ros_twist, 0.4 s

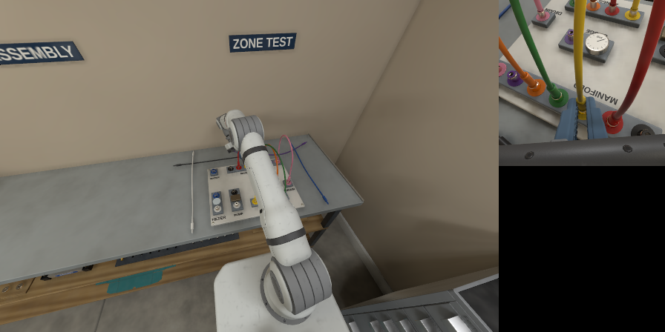R 625 10 64, -60 -35 -72, -49 87 -2, 10. Base. Head -13 46. Camera -1 132 675, 68 -16 -72, -22 -97 0

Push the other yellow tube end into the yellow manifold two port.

twist: {linear: {x: 0.001, y: 0.000, z: 0.005}, angular: {x: 0.00, y: 0.00, z: 0.00}}
gripper: {position: 0.000}
cmd_vel: {linear: {x: 0.000, y: 0.000}, angular: {z: 0.000}}
head: {pan: 0.00, tilt: 0.00}
